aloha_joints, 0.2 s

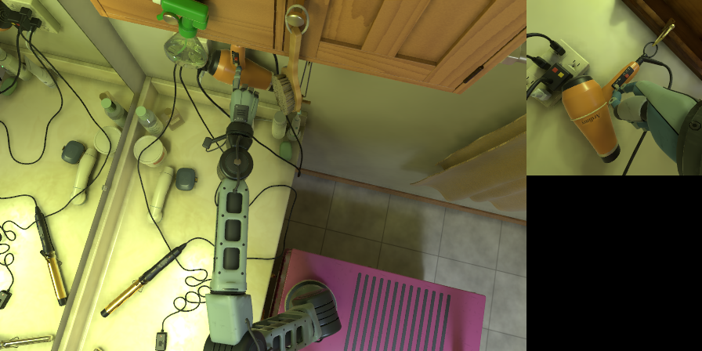R joints 149 -30 74 101 -49 5 79, 616 -601 1212, 9 -76 -64, 6 -64 77, 0, tips 28 66 79, 24 90 103, 4 34 54, -8 31 49, -18 31 46. Camera 461 -215 2150, 5 -19 -98, -97 -24 -1
[2.604, -0.531, 1.294, 1.764, -0.851, 0.095, 1.372, 0.00, 0.028, 0.066, 0.079, 0.024, 0.090, 0.103, 0.004, 0.034, 0.054, -0.008, 0.031, 0.049, -0.018, 0.031, 0.046]

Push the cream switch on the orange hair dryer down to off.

[2.612, -0.547, 1.293, 1.779, -0.845, 0.078, 1.380, 0.00, 0.027, 0.066, 0.080, 0.024, 0.091, 0.102, 0.004, 0.034, 0.054, -0.008, 0.032, 0.050, -0.018, 0.032, 0.046]
